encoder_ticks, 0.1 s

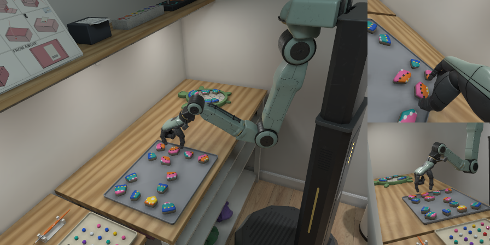R joints -33 7 118 -11 -88 15, 523 265 58, 2 0 -100, 97 26 2, 42, tips 19 14 148, 19 98 150, 8 52 90, -13 48 79. Torso joints 626. Base. Camera -294 1056 893, 57 -62 -53, -77 -63 -9
1669,2126,3389,1920,1046,2217,42,19,14,148,19,98,150,8,52,90,-13,48,79,626,0,0,2048

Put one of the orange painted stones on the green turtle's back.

1667,2115,3372,1918,1074,2225,35,19,20,148,19,93,150,8,52,90,-13,48,79,626,0,0,2048
